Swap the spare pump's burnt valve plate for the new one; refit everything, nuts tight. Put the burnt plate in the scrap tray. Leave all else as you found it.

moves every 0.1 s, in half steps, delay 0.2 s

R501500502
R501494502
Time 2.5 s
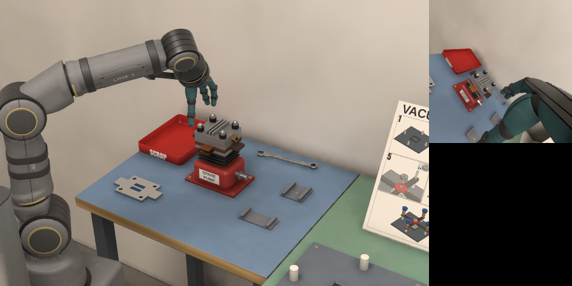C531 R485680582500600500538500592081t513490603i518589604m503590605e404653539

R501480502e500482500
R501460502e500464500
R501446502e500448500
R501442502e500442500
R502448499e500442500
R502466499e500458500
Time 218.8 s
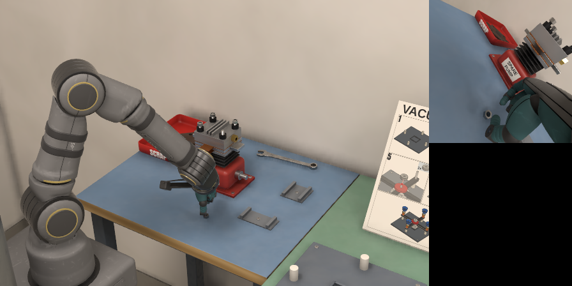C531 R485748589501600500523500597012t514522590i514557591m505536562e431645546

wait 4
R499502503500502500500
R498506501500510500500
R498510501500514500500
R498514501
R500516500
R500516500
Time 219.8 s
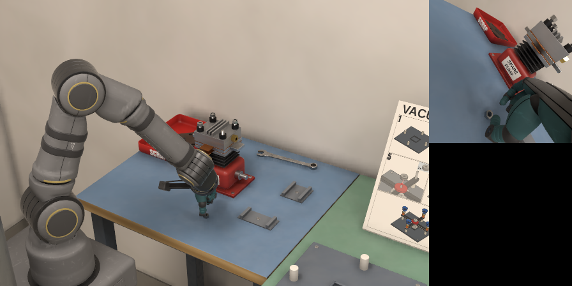C531 R485749589501600500527500596012t514522590i514557591m505536562e430645546

R501516502
R501516502
R501516502
R502514499
R502512499
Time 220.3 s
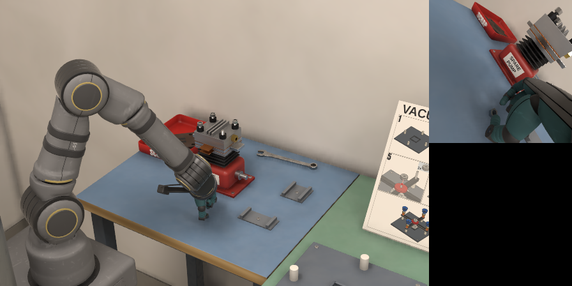C531 R485752589501600500529500596012t514522590i514557591m505536562e432646547

R502512499
R500510500
R500508500
R500506500
hold
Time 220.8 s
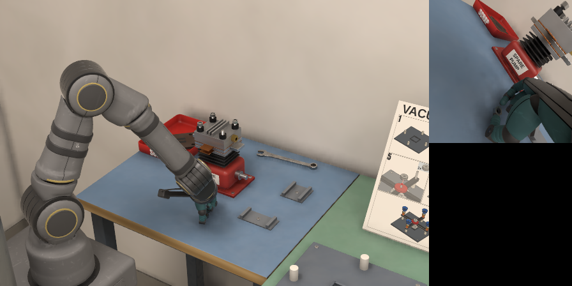C531 R485755589501600500529500596012t514522590i514557591m505536562e434647548

R500500500
Ri500500501
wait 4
Rt500501500i500499501
Rt500505500i500495500
hold
Ri500495500
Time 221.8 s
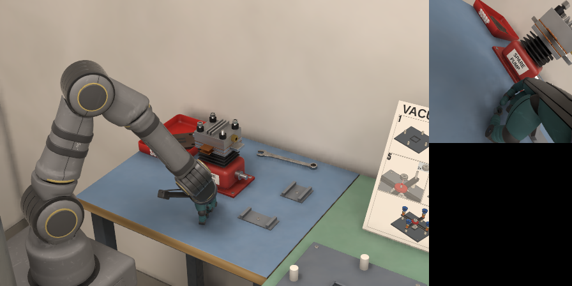C531 R485755589501600500529499596011t514523590i514556591m505536562e434647548

Ri500496500
Ri500496500
Rt500498500i500499500
Rt500500499i500499499
Rt501502499i501498499m500500497
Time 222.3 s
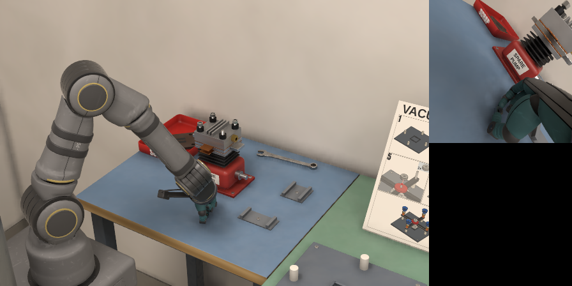C531 R485755589501600500529500596004t514527590i515550591m505536562e434647548

hold
Rt501503499i501496499
Rm500500497
Rt500503499
Rm500500497
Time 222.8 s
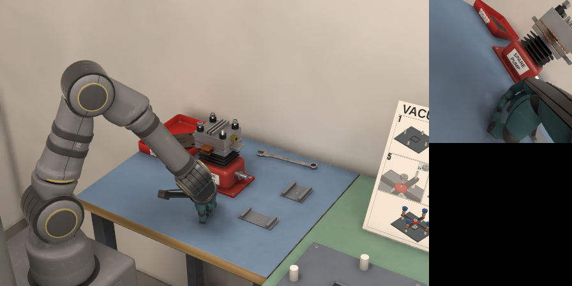C531 R485755589501600500529500596004t515527590i516549591m505536559e434647548

Rm500500497
R503496501i500496499
R503488501t500504499m500501498
R503474503500502500500
R505452511501506502500
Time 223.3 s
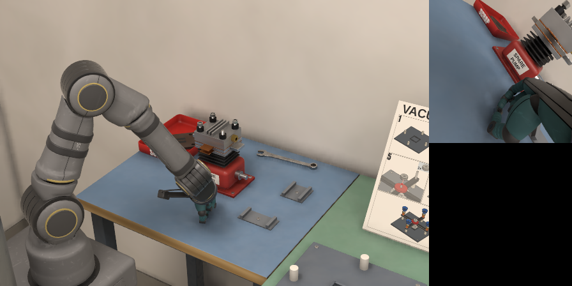C531 R485755589501600500529500596003t515527590i516549591m505536555e434647548

R507430521501510502500
R513404534500514500500
R516388541498516501500
R519376546500518500500
R520372548500520500500
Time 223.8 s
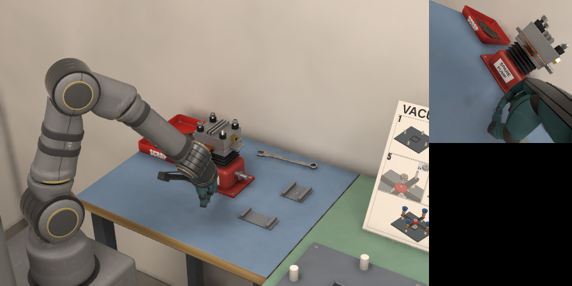C531 R486744592500600500534500594004t514527590i515549592m505537554e428644545

R520370550500522500500
R522372554500522500500
R528382562500524500500
R530402572500524500500
R534438581500522500500
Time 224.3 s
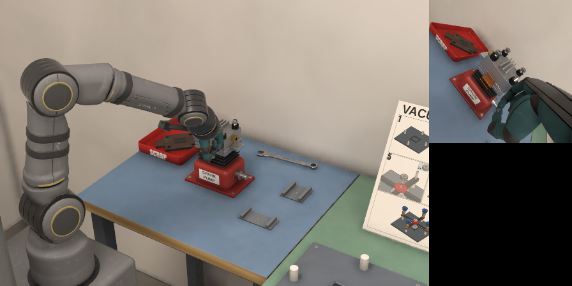C531 R490719602501600500546500589004t514527590i515549592m505537554e419642541

R532474580501518502500
R525504561
R515520539
hold
hold
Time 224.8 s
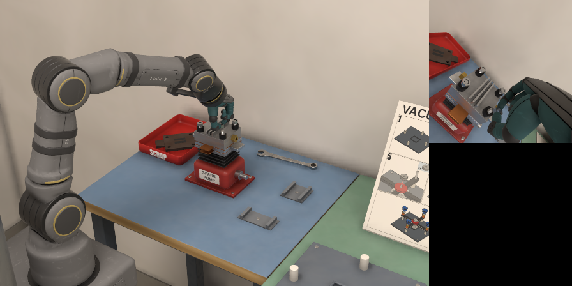C531 R496710616500600499557501582004t514527590i515549592m505537554e423643546

hold
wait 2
R502502499
R502506499499502498500
R501508497
R501510497
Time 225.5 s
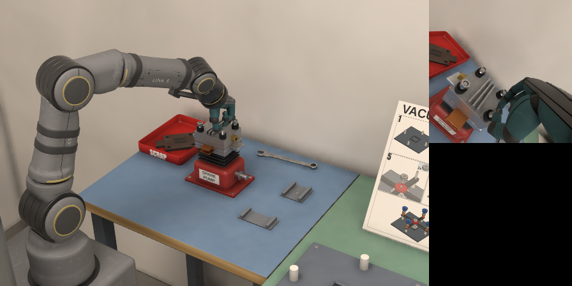C531 R497711617500600500557500582004t514527590i515549592m505537554e424644548

R502510499
R502510499
R503512501
R500510500
R500510500
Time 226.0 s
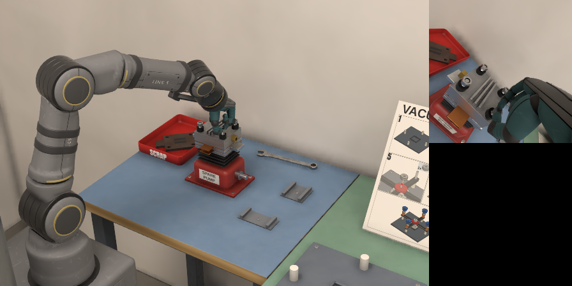C531 R497713617501600500558500582004t514527590i515549592m505537554e424644548

R502500499
hold
hold
hold
hold
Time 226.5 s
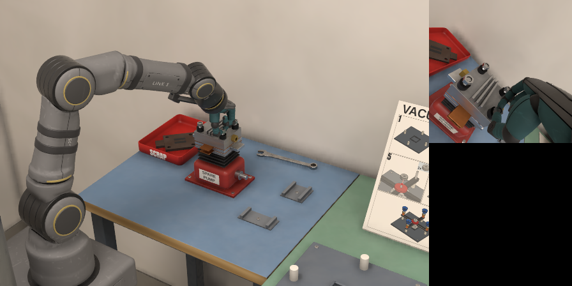C531 R497714617501600500558500582003t514527590i515548592m505537554e425644548

hold
Rt501502500i501496498
Rt500501500i500498499
Rt500499500i500501500
hold
Rt500498500i500502500
Rt500498500i500503500
Rt499495500i499505499
Ri499506500m500499504
Rt500498500m500500505
Rm500500505
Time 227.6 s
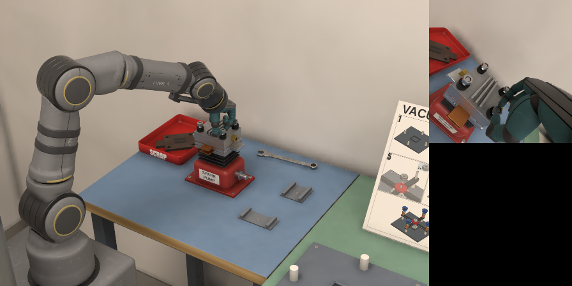C531 R497714616501600500558500582010t514522590i515553591m505537554e425644548

R500498500t500501500i500501500m500500505
Rt500501500
hold
R500494500
R500488500
R501478502
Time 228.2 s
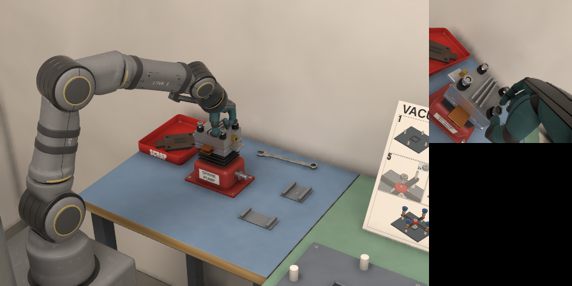C531 R497714616501600500558500582012t514522591i514557592m505537562e425644548

R503470501
R503466501
R502468499
R500478500
hold
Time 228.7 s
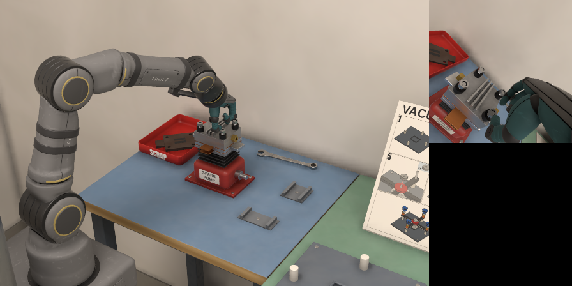C531 R497710617501600500558500582012t514522591i514557592m505537562e424644547

hold
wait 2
Ri500501501
Rt501496506i499506507
Rt500486512i498517512
Rt500475513i498527511
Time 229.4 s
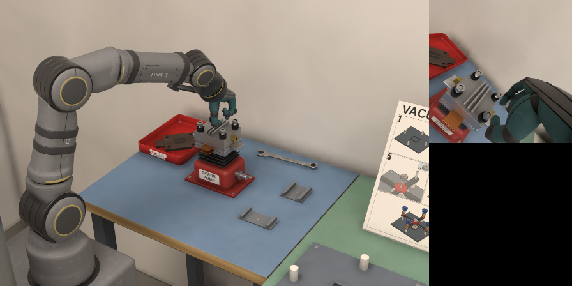C531 R497707617501600500558500582012t514522591i514557592m505537562e423644547

Rt499474508i500524505
Rt499480501i501513500
Rt499490499i501505499
Rt499496499
hold
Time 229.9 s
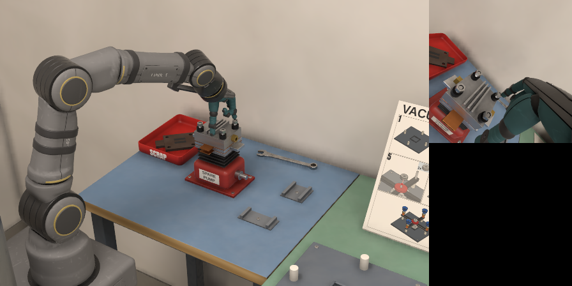C531 R497707617501600500558500582056t514493604i513586605m505537562e423644547

hold
R513500490t500505501i500496501
R523504483t500511501i500491501
R522516481t500512501i500489501
R517526488t500512500i500487500
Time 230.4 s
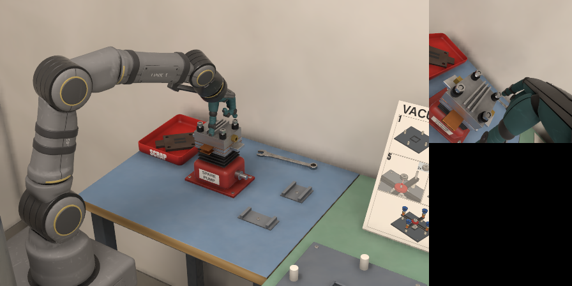C531 R497707616501600500558500582059t513491604i513588604m505537562e423644547

R506526495t500511500i500488500
Rt500512500i500488500
Rt500513500i500488500
Rt500511500i500488500
Rt500508500i500493500
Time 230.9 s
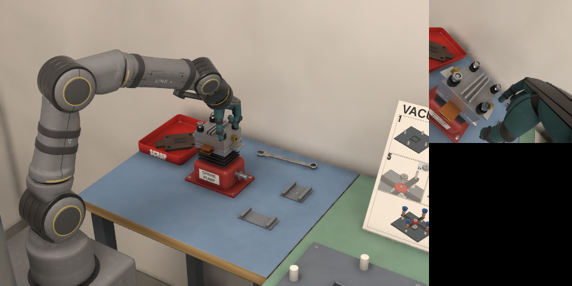C531 R500711614501600500558500582031t513509605i513569605m505537562e425644548

Rt500507500i500495500
Rt500503500i500497500
Rt500500499i500498500
R502500504t500504499i500494499m500500499
R507500516t500501500i500499500m500500501
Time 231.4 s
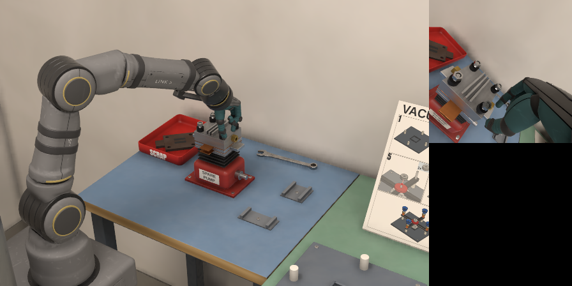C531 R500711614501600500558500582013t513521605i513557605m505537562e425644548

R511500528501498502500t500505499i500496499m500500499
R502500530t499500500i500502500m499500500
R492502526m500500501
R480500520m500500501
R476500520
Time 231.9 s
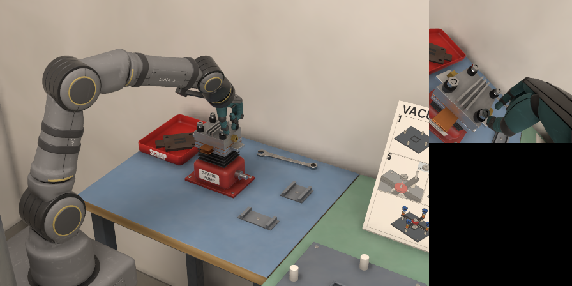C531 R501711618500600500557500582009t512524604i513554605m505537561e427645550

R473500519t504501501
R468500512
R459500488t508505500
R460500465t510509499
R478500457t506507499
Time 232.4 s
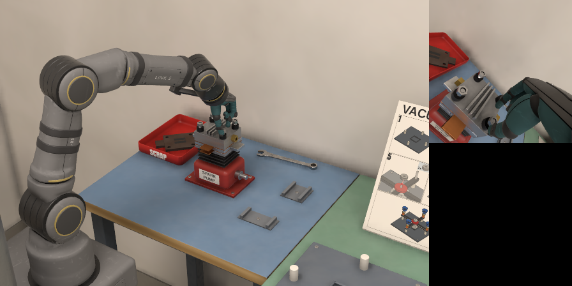C531 R496711620500600500557500582017t507516605i513556605m505537562e425644550

R501500464t501501500
R517500475
R526500480t498498500i499499500
R530500478i499497500
R535500484i499494499
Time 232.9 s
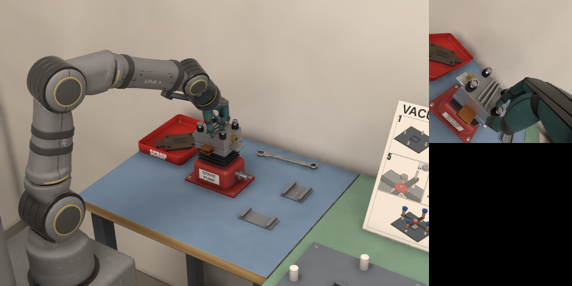C531 R493711615500600500557500582011t514524604i514559606m505537562e421643545

R538502511500502500500i500490499
R537500538i500492499
R522502545i500498500
R503500536i500501500
R485500524i500502500
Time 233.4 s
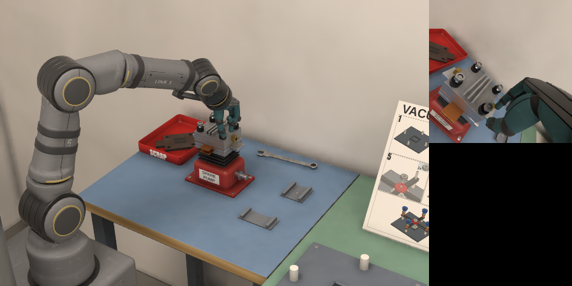C531 R500711616500600500557500582009t513523604i513553605m505537562e425644548

R479498521i500502500
R474500520
R469500514t506502500
R459500488t508505500
R458500466t510509500
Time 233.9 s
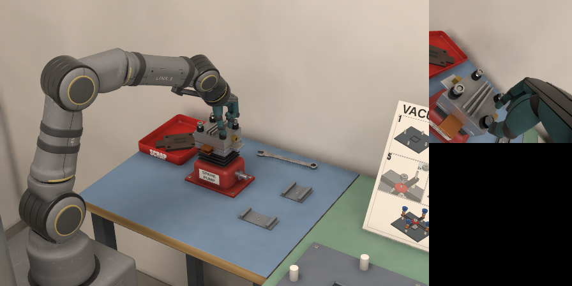C531 R498711620500600500558500582016t505518604i513555605m505537562e426645550

R478500457
R500500465t501501500
R515500476t499499500
R524500480t498498500
R530500478
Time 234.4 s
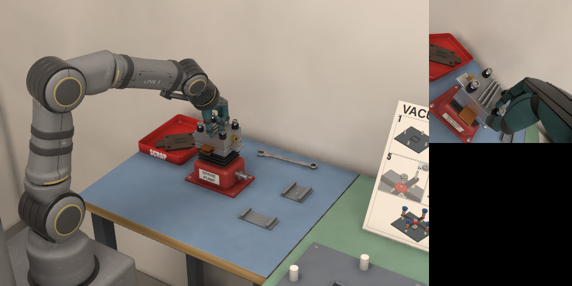C531 R492711615500600500557499582010t515524604i513557606m505537562e421643545

R536500484i499495499
R542502510i499491499
R539500537i500492499
R522502545i500497499
R503500536i500501500
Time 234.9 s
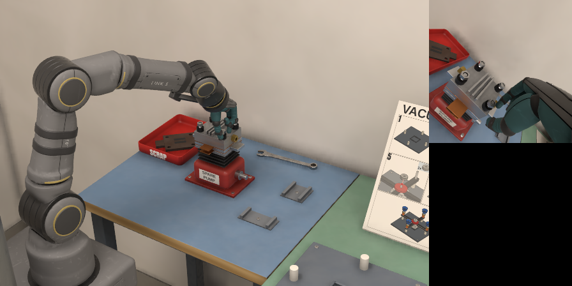C531 R498711613500600500557500582011t513523604i513555605m505537562e423643546

R487500524
R478500519
R474500520
R468500512t506503500
R458500490t508505500
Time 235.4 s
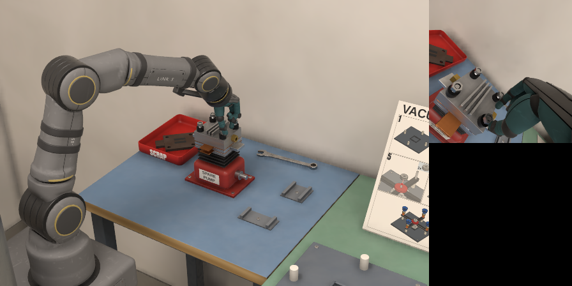C531 R499712619500600500558500582013t506520604i513555605m505537562e426645550

R459500468t510509500
R477500458t507507499
R499500463t501501500
R515500476t498499500
R526500480
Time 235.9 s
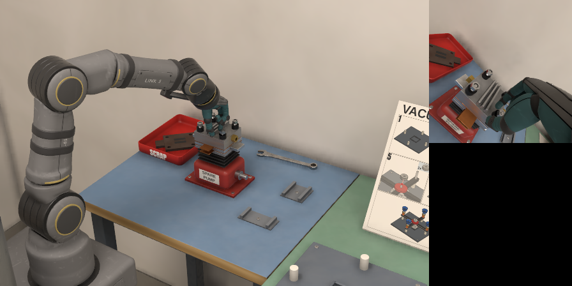C531 R492711616500600500558499582009t515525604i513555605m505537562e421643546

R531500477
R536500482i499495499
R540500511i500491498
R537500538i500492499
R523502547i500498500
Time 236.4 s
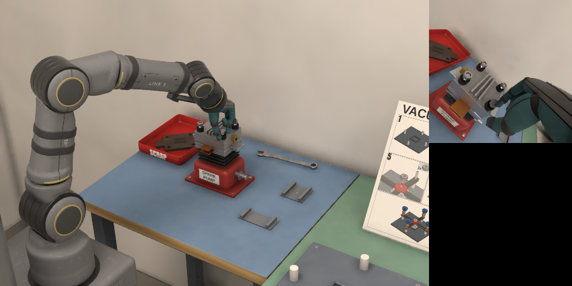C531 R497711612500600500557500582011t513524604i512558606m505537562e422643546

R503502536i500501500
R485500524i500502500
R478498519
R474500520
R469500514t506501500
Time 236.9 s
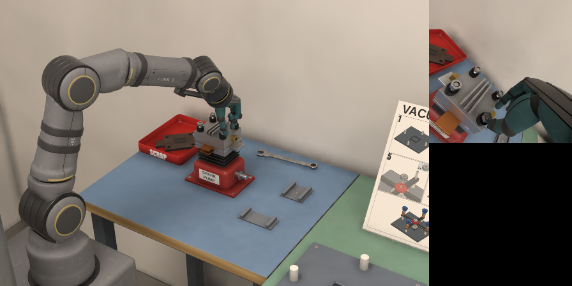C531 R499712619500600500558500582011t509522604i513555605m505537562e426645550

R458500490t508504500
R457500467t510508500
R477500458t508507499
R501500462t502502500
R517500475t499499500
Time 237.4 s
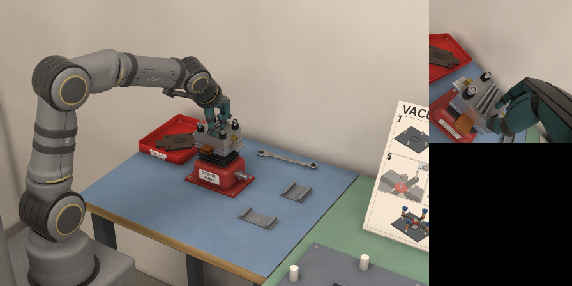C531 R493712618500600500557500582010t513523604i513555605m505537562e423643547

R526500480
R530500478
R534500478
R532500494i499491499
R529500511i500492499
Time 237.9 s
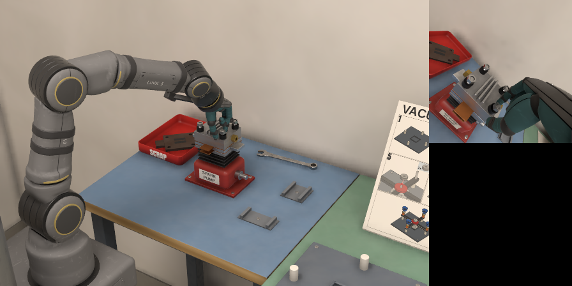C531 R495712613500600500557500582014t513523604i513562606m505537562e422643545

R521500517i500497500
R514500511i500501500
hold
hold
hold
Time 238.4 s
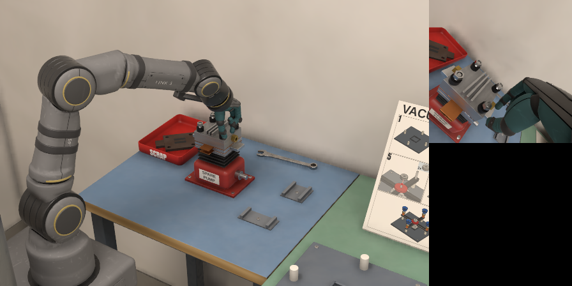C531 R500712614500600500558500582010t513523604i513554605m505537562e425644548

R507500515
R510500526
R503500531
R493500527
R483500521
R478500519
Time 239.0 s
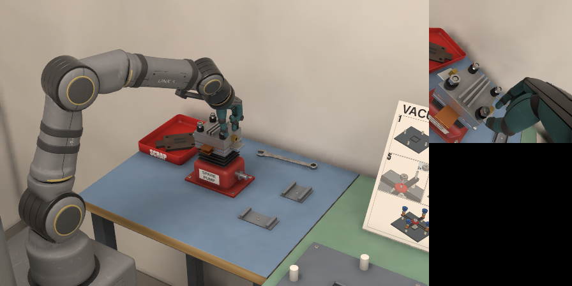C531 R501712617500600500558500582010t513523604i513555605m505537562e426645550

R474500520
R470500516t506502500
R460500494t508504500
R456500470t510507500
R473500460t509509499
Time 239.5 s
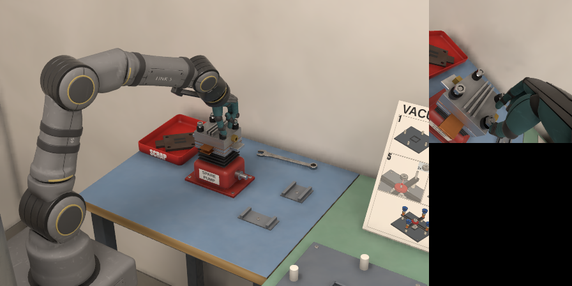C531 R498712620500600500558500582016t504518604i513555605m505537562e425645550

R496500462t502502500
R514500474t499500500
R524500480t498498500
R530502478
R534502478t499499500
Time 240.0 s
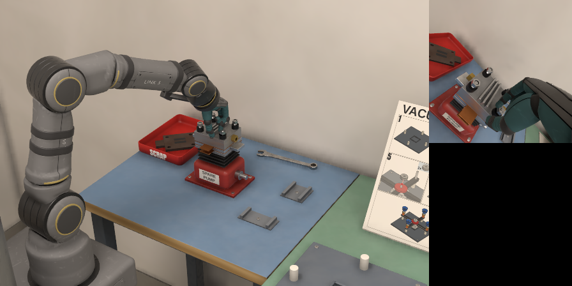C531 R492712615500600501557499582010t514524604i513557606m505537562e421643545

R541502503i499492499
R539500533i500492499
R527500545i500497499
R506500539i500501500
R487500525
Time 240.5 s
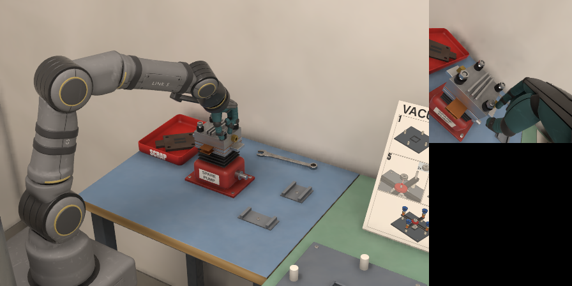C531 R499712614500600500557500582011t513523604i513555605m505537562e424644548

R479500521
R474500520t503501500
R471500518t506502500
R462500493t508505500
R457500469t510508500
